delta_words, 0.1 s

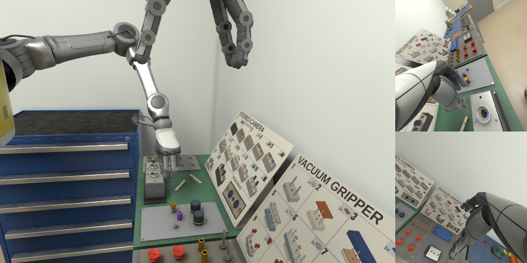R -10 11 340, 0 100 0, 98 0 19, 104, tips 9 -10 133, 25 112 135, 7 113 135, -11 113 131. L -94 407 747, -1 100 0, -49 0 87, 27, tips 15 -29 134, 25 -73 135, 7 -72 135, -11 -43 71. Base. Camera 509, 1 32 95, 100 -4 0

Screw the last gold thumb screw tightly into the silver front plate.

R right 0 L right 6 down 3 near 15 tipaway 1 ccw 16t500500500r500500500 B500500500
